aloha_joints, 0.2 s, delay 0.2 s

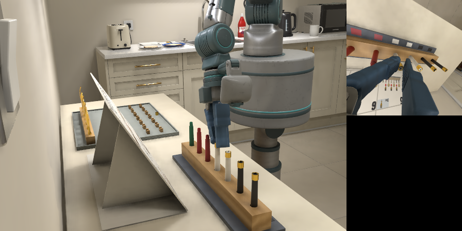R joints -47 50 96 34 18 15, 450 507 125, 8 34 -94, -2 94 34, 11. Torso joints 275. Base. Camera 785 1216 444, -28 -91 -30, -95 30 -4
[-0.814, 0.877, 1.680, 0.598, 0.316, 0.264, 0.13, 0.275, 0.000, 0.000, 0.000]

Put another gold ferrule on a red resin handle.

[-0.812, 0.878, 1.684, 0.625, 0.312, 0.237, 0.29, 0.275, 0.000, 0.000, 0.000]
